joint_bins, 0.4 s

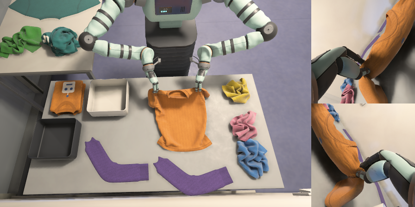R joints 68 55 -95 129 20 -89 122, 451 -114 871, 41 -1 -91, 87 30 39, 0, tips 15 37 103, 19 49 106, 5 44 104. L joints 67 57 -94 129 17 -85 120, 453 125 869, 41 0 -91, -87 31 -39, 0, tips 14 -37 103, 17 -49 106, 2 -42 103. Torso joints 255. Base. Camera 965 -98 1797, -42 -1 -91, 3 100 -3

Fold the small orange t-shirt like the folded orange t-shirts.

109 120 124 129 121 116 139 0 128 128 128 128 128 128 128 128 128 112 119 121 129 125 113 142 0 128 128 128 128 128 128 128 128 128 128 128 128 128
